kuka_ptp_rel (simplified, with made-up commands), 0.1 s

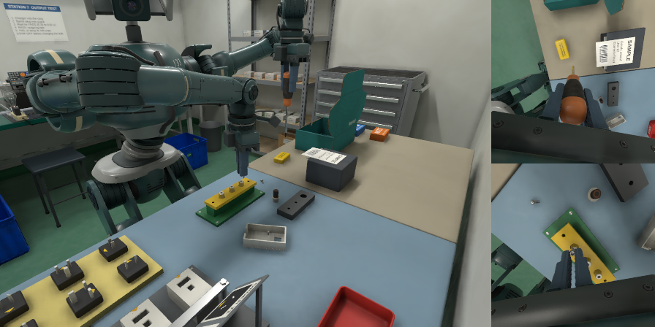R joints 100 3 -100 100 -81 80 31, 350 67 87, -1 -1 -100, 90 -44 0, 7. L joints 138 70 -108 119 -62 106 121, 331 304 270, 0 -1 -100, 94 -34 0, 29. Torso joints 343. Base. Camera 775 -405 413, -59 68 -43, 76 65 -1

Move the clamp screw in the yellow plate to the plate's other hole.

R: PTP_REL {A1 -0.24, A2 -0.91, A3 0.05, A4 -1.10, A5 0.10, A6 -0.03, A7 0.51}
R: GRIP(0.4)
L: GRIP(0.0)
